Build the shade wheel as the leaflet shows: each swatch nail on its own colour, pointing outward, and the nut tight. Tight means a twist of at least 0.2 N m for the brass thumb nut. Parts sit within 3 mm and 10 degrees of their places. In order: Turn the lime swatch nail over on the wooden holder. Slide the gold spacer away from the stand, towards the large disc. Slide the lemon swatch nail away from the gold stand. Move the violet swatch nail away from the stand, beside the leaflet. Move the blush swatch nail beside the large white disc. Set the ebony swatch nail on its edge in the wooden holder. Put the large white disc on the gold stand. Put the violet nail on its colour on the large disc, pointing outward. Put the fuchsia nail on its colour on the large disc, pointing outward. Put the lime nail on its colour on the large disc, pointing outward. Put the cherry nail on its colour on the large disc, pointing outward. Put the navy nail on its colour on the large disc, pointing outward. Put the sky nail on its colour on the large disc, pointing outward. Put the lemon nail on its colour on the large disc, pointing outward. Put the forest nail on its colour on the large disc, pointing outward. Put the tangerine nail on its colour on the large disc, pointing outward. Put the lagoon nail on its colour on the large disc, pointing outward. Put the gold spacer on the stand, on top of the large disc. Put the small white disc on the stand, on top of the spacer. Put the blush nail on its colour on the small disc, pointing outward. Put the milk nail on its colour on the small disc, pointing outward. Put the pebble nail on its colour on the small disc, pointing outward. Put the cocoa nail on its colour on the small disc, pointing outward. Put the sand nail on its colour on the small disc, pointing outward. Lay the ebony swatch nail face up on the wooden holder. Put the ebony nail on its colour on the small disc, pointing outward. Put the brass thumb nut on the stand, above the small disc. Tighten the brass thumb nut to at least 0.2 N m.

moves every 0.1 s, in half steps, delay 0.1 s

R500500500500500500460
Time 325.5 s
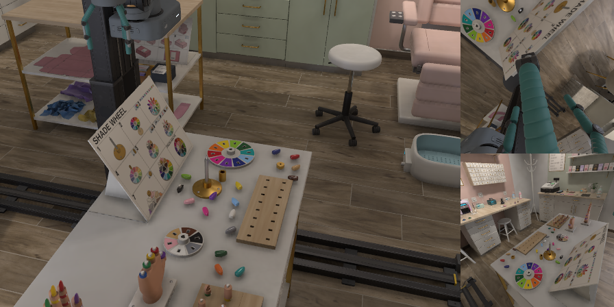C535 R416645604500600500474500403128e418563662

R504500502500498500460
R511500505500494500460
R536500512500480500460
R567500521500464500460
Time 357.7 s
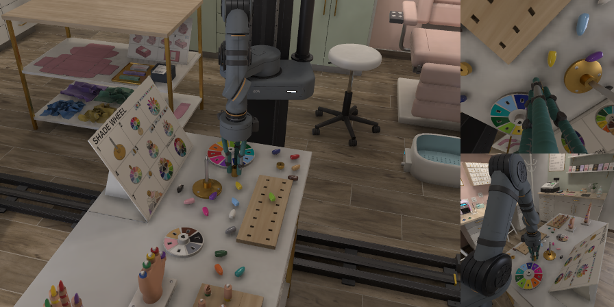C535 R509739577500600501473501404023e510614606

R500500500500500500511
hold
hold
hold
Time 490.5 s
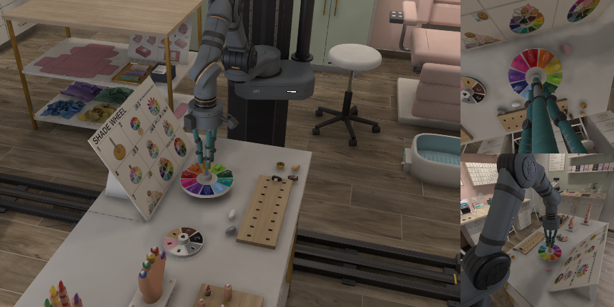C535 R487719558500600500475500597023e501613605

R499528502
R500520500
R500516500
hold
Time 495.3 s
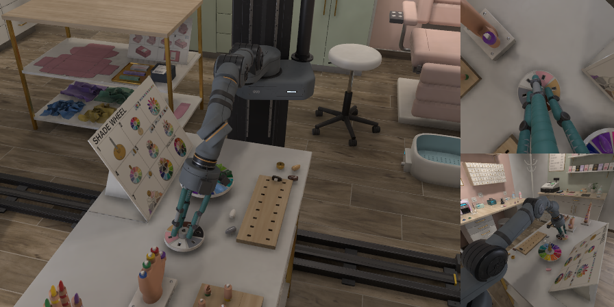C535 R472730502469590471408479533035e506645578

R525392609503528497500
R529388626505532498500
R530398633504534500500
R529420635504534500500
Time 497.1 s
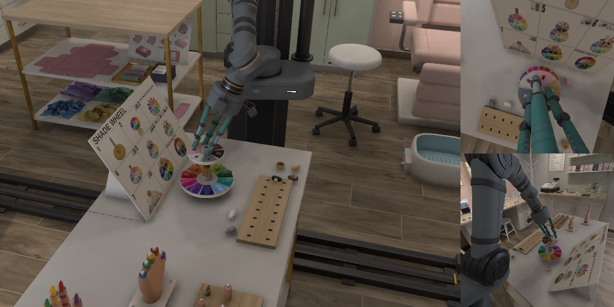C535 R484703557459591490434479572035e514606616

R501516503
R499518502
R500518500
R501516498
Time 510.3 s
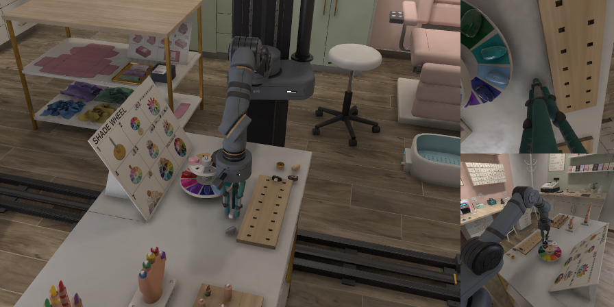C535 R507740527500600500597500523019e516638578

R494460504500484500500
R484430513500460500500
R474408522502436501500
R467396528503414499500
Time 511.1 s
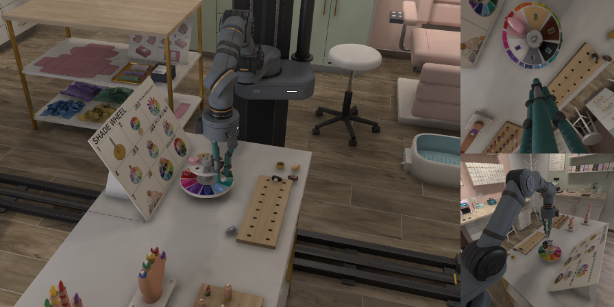C535 R495710536499600499525501597019e507622592

R458494535503388499500
R459500533500388500500
R456500534500388500500
R457500532501390498500
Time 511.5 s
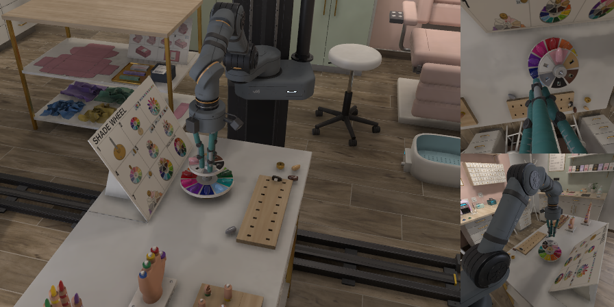C535 R486709544499600499445500584019e501619599

R459502531503396499500
R468508526502414501500
R477514519500438500500
R489516511500464500500
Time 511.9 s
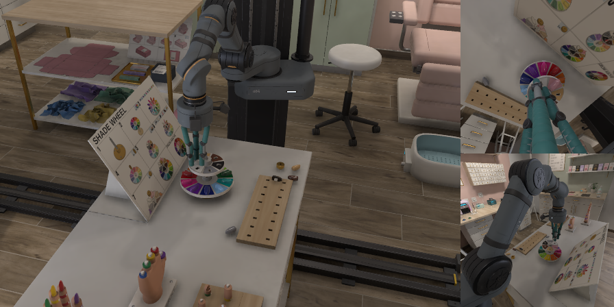C535 R479711549500600500406500534019e496618603

R494516504502484501500
hold
R500502500500500500500
R500500500
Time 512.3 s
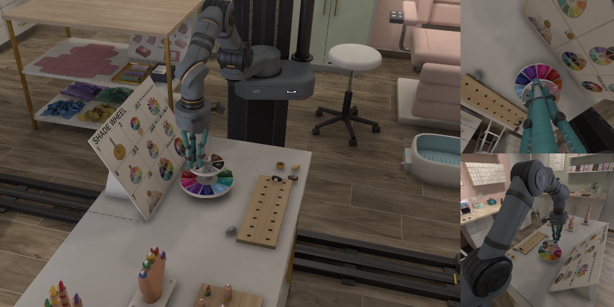C535 R478713550500600500404500528019e495619602

hold
hold
R500504500500498500500
R499506502500496500500
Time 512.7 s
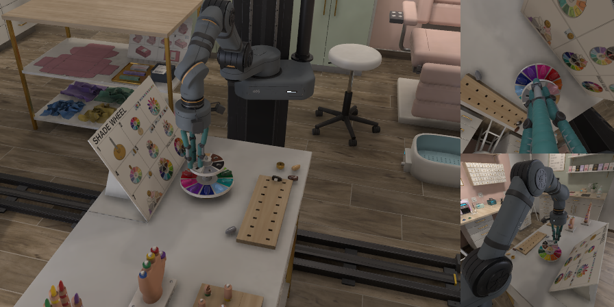C535 R478713550500600500404500527019e495619602

R499510502
R500512500
R500512500
R500512500498502499500
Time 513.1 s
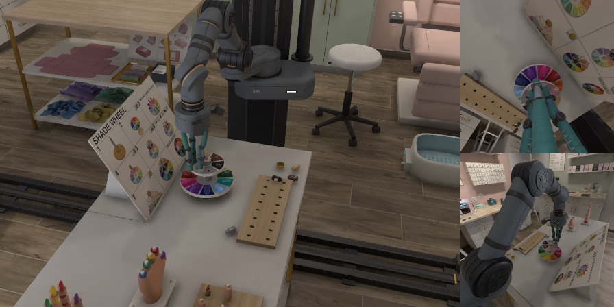C535 R478716550500600500403500526019e495620602

R499510502498504499500
R497508501
hold
hold
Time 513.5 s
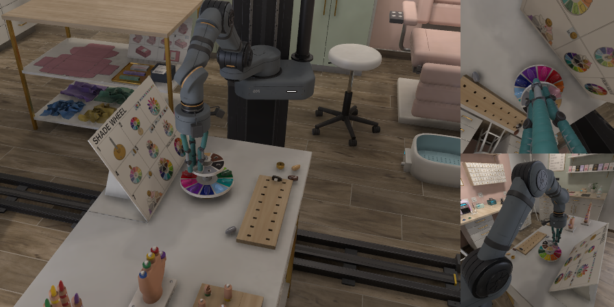C535 R478717550500600499404501528019e494620602

R500500500500500500500
hold
hold
hold
R500502500500500500510
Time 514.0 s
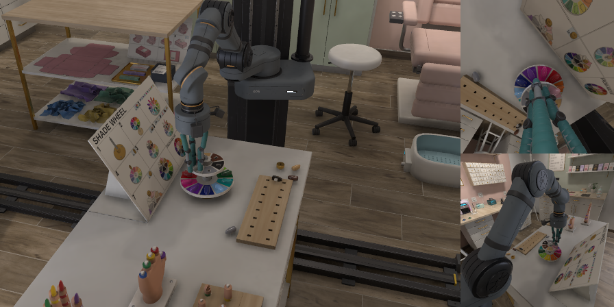C535 R478717550500600499404501528019e494620602

hold
R500500500
hold
R500496500
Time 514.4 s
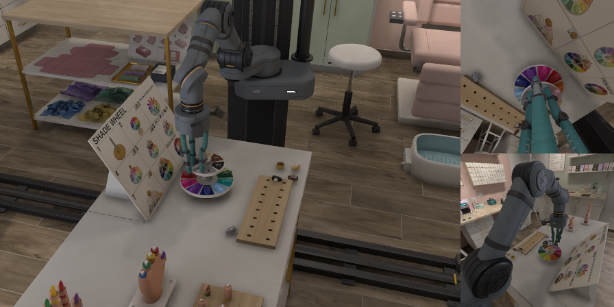C535 R478717550500600499404501528029e494620602

R500488500
R502476496502500501500
R509464484501502503500
R523466460498506506500
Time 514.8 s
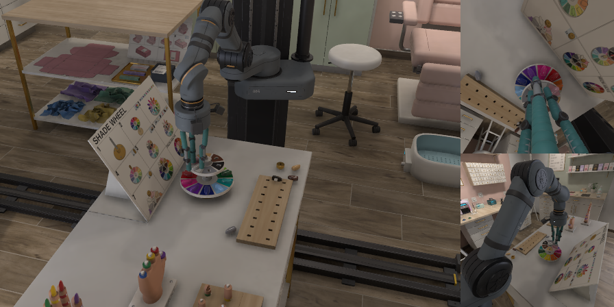C535 R478712549500600500404500528029e496619602

R546482424494508509500
R564512396494512510500
R571554382494514510500
R570584380491514511500
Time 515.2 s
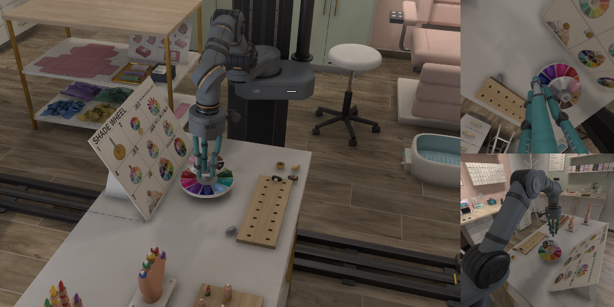C535 R490714529494600496407495536029e506628588

R567596383489512511500
R562590396489510511500
R543570427491508507500
R522546457492504503500
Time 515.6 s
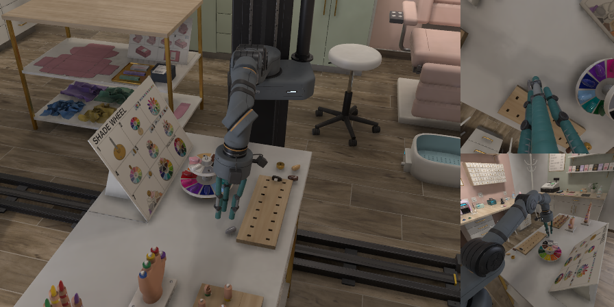C535 R504733508486599492411491545029e519651572

R504520480
hold
R500498496497500501500
hold
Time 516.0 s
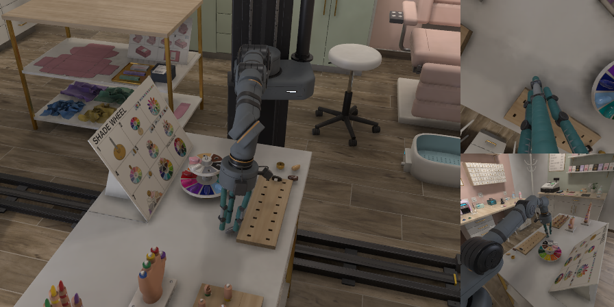C535 R504735506486599490411492545029e520654571

hold
R496512500500502500500
R495520502500504500500
R497524501500504500500
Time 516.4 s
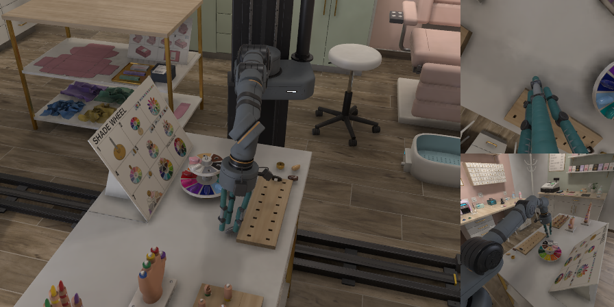C535 R503737506485598491412491546029e520655571

R500522500500502500471
R500514500
R500506500
hold
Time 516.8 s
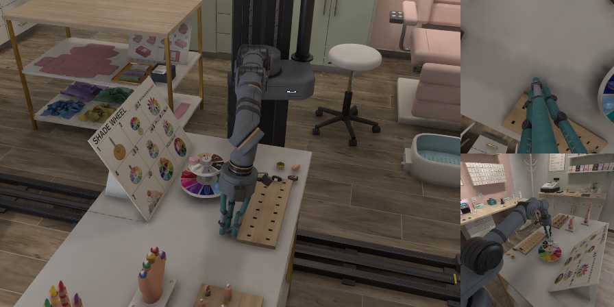C535 R503740506485598491412491547020e520657571

hold
hold
hold
R500500500
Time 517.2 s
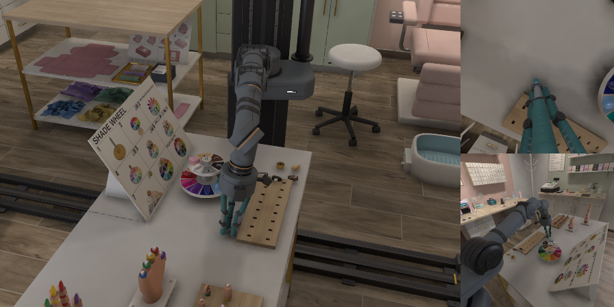C535 R503740506485598491412491547019e520657571

hold
hold
R495480513500488500500
R489460532503470499500
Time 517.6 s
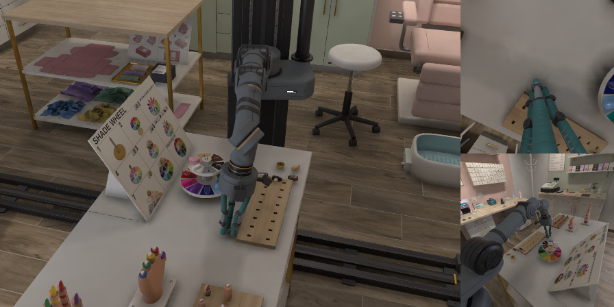C535 R503739507485598490411491544018e519654572

R478436560503448497500
R471426581504430495500e442388578
R465416596504418495500
R459406611503402497500
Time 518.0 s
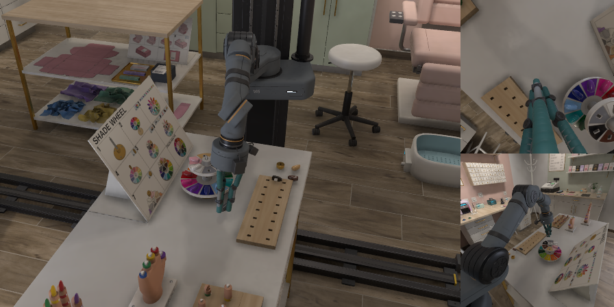C535 R497723523492599485400492497018e509630588

R462414616503396497500
R465446609501404498500
R471484581500428500500
R485508543500460500500
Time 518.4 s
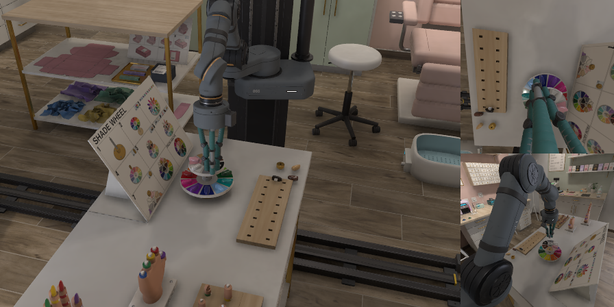C535 R490711544503598482424490436018e498614610

R497514514
R502510501503498499500
hold
hold
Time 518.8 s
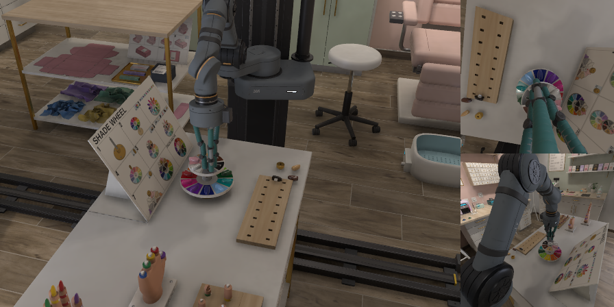C535 R489713546504598483428491431018e497615611

R498498499
R496500498500504500500
R495504496500508500500
R497508497
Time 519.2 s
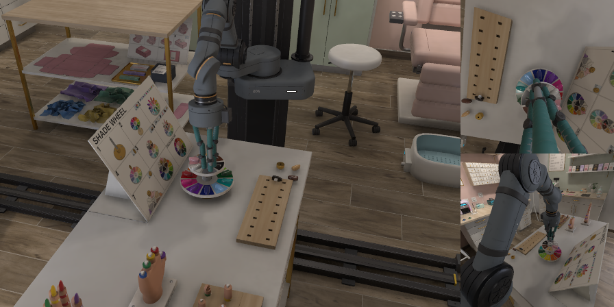C535 R489713546504598483426492433018e496615610

R500510500499504502500
R502510501
R502512501500498500500
R504516502501494498500
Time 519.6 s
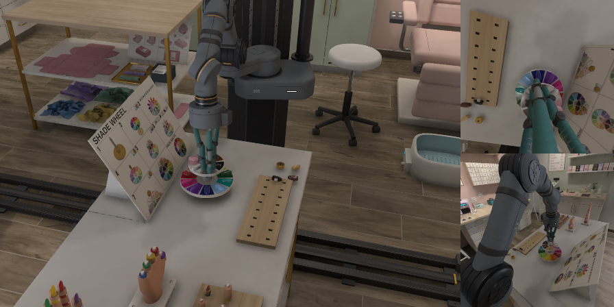C535 R489714546503598482425490434018e497615610

R499502497500500500500
R498502499
R498502499
hold
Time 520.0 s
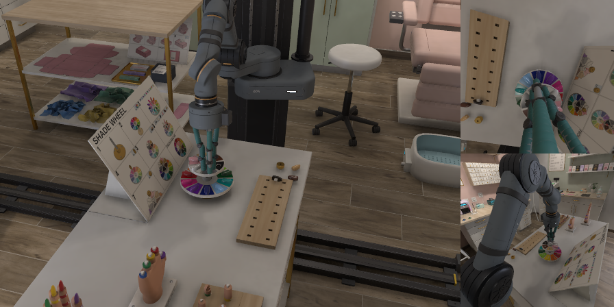C535 R489714545503598482426490434018e497615610

hold
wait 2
R499504502501500498500
hold
hold
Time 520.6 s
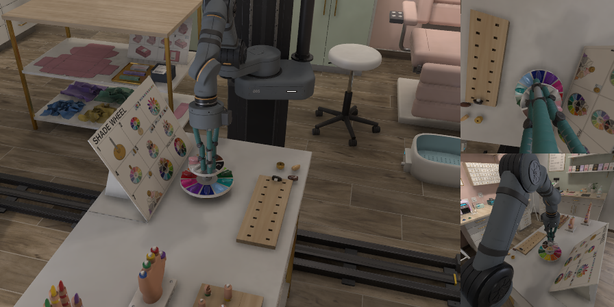C535 R489714546503598482425491434018e496615610

hold
R500506500
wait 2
R498504499
hold
R497506501
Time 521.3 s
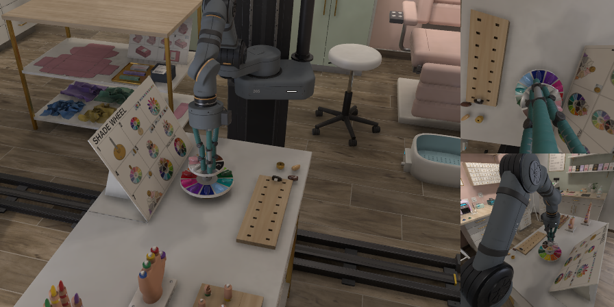C535 R489714546504598483425491434018e496615610

R497506503
R498504504
R501504503502500501500
R502506501
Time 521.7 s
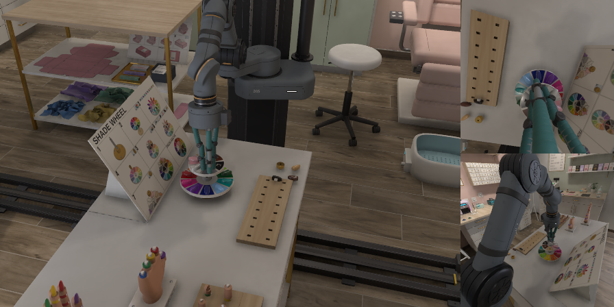C535 R488714546503598482425491434018e496615610

R503506499
R504504500
R503504497
R504506495
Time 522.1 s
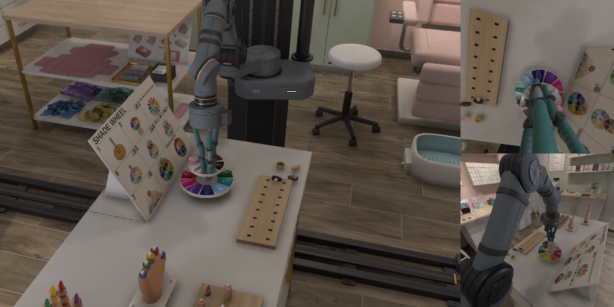C535 R489714546503598483425491434018e497615610

R502506494
R500504494
R498504495
R494504498
